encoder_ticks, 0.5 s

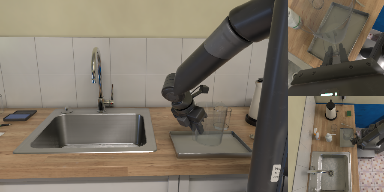R joints 26 -14 70 137 -30 55 -68, 346 150 92, 39 -47 -79, -77 -64 0, 22. Camera -421 383 434, 96 -5 -27, -5 -100 1
2349,1884,2846,3605,1707,2669,1279,22

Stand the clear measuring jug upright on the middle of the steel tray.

2408,1916,2925,3623,1659,2658,1345,1
